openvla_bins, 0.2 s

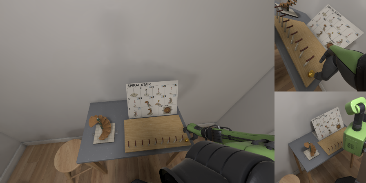R 351 300 762, 0 68 73, -55 -61 57, 25, tips 15 19 125, 15 74 126, 6 44 74, -10 41 66. Base. Head -29 46. Camera 838, 0 -70 -72

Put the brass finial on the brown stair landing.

129 135 128 126 131 132 66 128 128 128 128 128 128 128 128 128 128 128 128 128 128 128 128 128
